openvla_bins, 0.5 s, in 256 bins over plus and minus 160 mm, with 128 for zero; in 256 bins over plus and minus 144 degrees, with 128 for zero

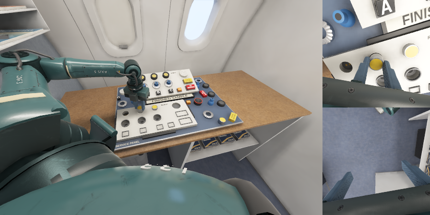R 482 308 76, 1 70 71, -37 -66 65, 110. L -114 -2 572, 0 71 70, 96 20 -20, 30. Base. Head 36 45. Camera 473, 0 -71 -71

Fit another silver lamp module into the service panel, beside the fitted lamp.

128 128 128 128 128 128 255 128 133 133 128 128 128 0 128 128 128 128 128
